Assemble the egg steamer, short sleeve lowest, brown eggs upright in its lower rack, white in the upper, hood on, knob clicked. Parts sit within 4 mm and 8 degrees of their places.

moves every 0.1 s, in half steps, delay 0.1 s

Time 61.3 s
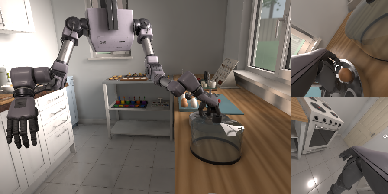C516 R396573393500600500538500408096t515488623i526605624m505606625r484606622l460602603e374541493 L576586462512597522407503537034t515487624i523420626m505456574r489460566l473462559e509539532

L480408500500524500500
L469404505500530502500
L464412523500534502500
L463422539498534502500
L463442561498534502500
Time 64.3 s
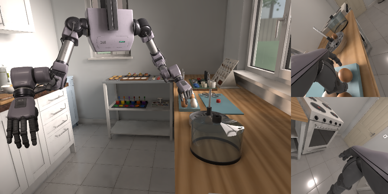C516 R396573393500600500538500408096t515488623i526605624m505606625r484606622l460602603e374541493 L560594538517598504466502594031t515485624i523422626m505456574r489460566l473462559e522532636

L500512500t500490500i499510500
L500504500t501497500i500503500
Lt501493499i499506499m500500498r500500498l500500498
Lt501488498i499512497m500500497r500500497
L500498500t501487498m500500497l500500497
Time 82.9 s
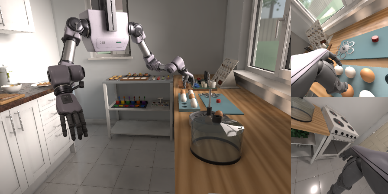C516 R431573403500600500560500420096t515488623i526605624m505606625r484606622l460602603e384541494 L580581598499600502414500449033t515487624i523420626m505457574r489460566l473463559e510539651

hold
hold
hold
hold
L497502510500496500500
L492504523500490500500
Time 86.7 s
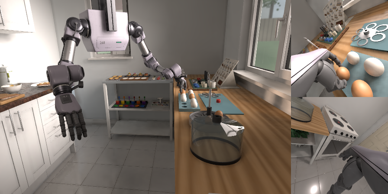C516 R431573402500600500560500420096t515488623i526605624m505606625r484606622l460602603e384541494 L572594617500600500443500418022t514479624i523429625m505457570r489460563l473463556e506534661

L505452492500506500500t502485497i499514497m500500497r500500497l500500498
L512444479500512500500m500500497r500500497l500500498
L522446452498518500500
L533452424496524498500m500500497r500499497l500499498
L534464409496524498500
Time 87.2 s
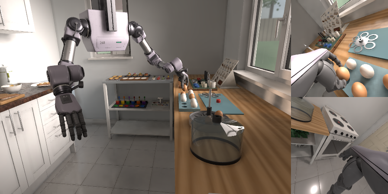C516 R431573403500600500560500420096t515488623i526605624m505606625r484606622l460602603e384541494 L576581608501600498433499426021t514479624i523428626m505457566r489460558l473462553e513532659

L528474402496524498500
L525482396496522498500m500499498r500499499l500499499
L523486394498522498500
L519490391498524498500
L515494393496524498500t504486497m500499499r500499499l500499499
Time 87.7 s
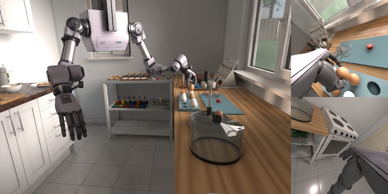C516 R431573402500600500560500420096t515488623i526605624m505606625r484606622l460602603e384541494 L583576581501600496419499442022t514479624i523428626m505456563r488458556l472461552e509549628

L511500393496522498500
L509502390496522498500
L506502388498524498500
L503502390498524498500
L501504392498522500500
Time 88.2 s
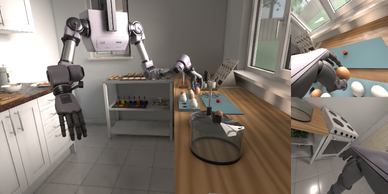C516 R431573402500600500560500420096t515488623i526605624m505606625r484606622l460602603e384541494 L585576552501600494408499460022t515479624i523428626m505455562r488457555l472460551e504552599

L501506394498522500500
L501506392498524500500
L499506392498524500500
L499508390498524500500
L499510392498522498500
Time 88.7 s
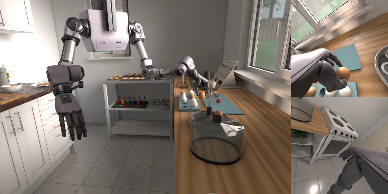C516 R431573402500600500560500420096t515488623i526605624m505606625r484606622l460602603e384541494 L585578523499600493402498481022t515479624i523428626m505455562r488457555l472460551e502546577

L497510389498524500500
L499512394498524500500
L501514400498524500500t501486497i499515496
L502518410498524500500
L501520440498520500500
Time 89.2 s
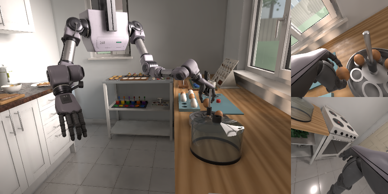C516 R431573402500600500560500420096t515488623i526605624m505606625r484606622l460602603e384541494 L584581496498600493400498502022t514479624i523428626m505455562r488457555l472460551e505536560

L501518470498514500500
L501514492
L502506500498502500500
L502500500
hold
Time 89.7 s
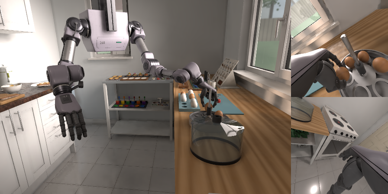C516 R431573402500600500560500420096t515488623i526605624m505606625r484606622l460602603e384541494 L584584492498600492400498509022t514479624i523429625m505455562r488457555l472460551e506534559

L500502500
L500514500
L500528502
L500534502
L500532502
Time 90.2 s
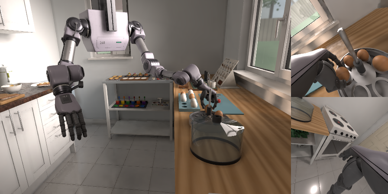C516 R431573402500600500560500420096t515488623i526605624m505606625r484606622l460602603e384541494 L584589492497600492400498509022t514479624i523429625m505455562r488457555l472460551e506534559

L502526500t504485497
L502520500t503489498i499511497
L500512500t501496499i500504499
Lt499500500i500499500
Lt500501500
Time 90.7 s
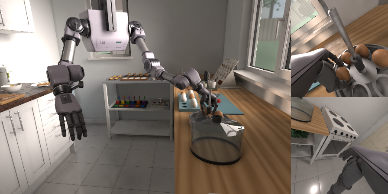C516 R431573402500600500560500420096t515488623i526605624m505606625r484606622l460602603e384541494 L584593492498600492400498509024t514480624i523428625m505455562r488457555l472460551e507533559

Li500499500
Lt500501500
L500502500t500503500i500497500
Lt500507500i500494500m500501503r500501503l500501502
Lt501505500i501494500m500502507r500501505l501502505
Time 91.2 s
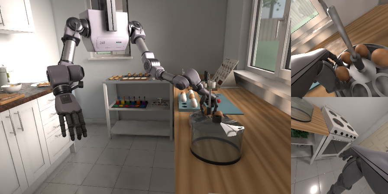C516 R431573402500600500560500420096t515488623i526605624m505606625r484606622l460602603e384541494 L584594492497600492400498509029t514484624i523424625m505455563r488458556l472460551e507533559

Li500497500m500501508r500501506l501502506
Lm500501507r500501506l500501505
Lm500500505r500501505l500500504
Lr500501504
hold
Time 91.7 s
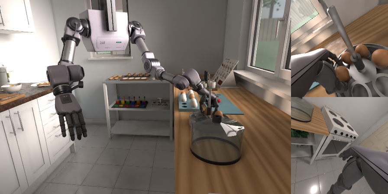C516 R431573402500600500560500420096t515488623i526605624m505606625r484606622l460602603e384541494 L584593492497600492400498509033t515487624i523421625m505457573r489460566l473462559e507533559

hold
L500486500m500500501
L500470502
L499462506500502500500
L501464516502506498500
L500474542504510498500
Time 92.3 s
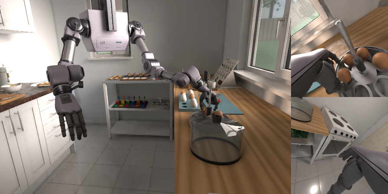C516 R431573402500600500560500420096t515488623i526605624m505606625r484606622l460602603e384541494 L584587493498600491401499510033t515487624i523421625m505457574r489460566l473462559e506535560

L500484570506512499500
L500492594508514499500
L499496602508514499500
L501500606508516497500
L501500608510518497500
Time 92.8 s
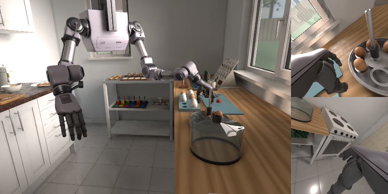C516 R431573402500600500560500420096t515488623i526605624m505606625r484606622l460602603e384541494 L584584514499600497402500521033t515487624i523421625m505457574r489460566l473462559e502547579

L499500608510518497500
L499498606508516497500
L497500604508516497500
L497500606508518497500
L499500608508518497500
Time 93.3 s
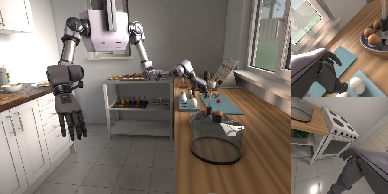C516 R431573402500600500560500420096t515488623i526605624m505606625r484606622l460602603e384541494 L584584542503600505407501537033t515487624i523421625m505457574r489460566l473462559e503553608

L499498608506516497500
L499498608506516497500
L497500606506516497500
L498504600506516497500
L498508592506514497500
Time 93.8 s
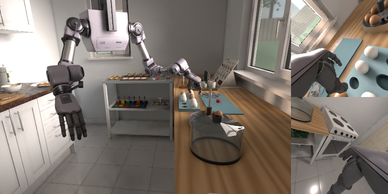C516 R431573402500600500560500420096t515488623i526605624m505606625r484606622l460602603e384541494 L584584570509599510414502551033t515487624i523421625m505457574r489460566l473462559e510542646

L499512564504512496500
L499512538502510496500
L499508514
hold
hold
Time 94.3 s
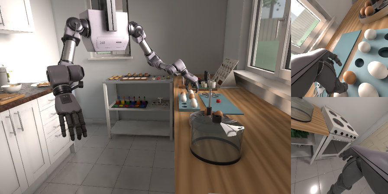C516 R431573402500600500560500420096t515488623i526605624m505606625r484606622l460602603e384541494 L584586583512598512418503558033t515487624i523421625m505457574r489460566l473462559e513532659

L500500500
L500502500
L500510500
L498520500
L498532500
L498540502t500498500i500502500
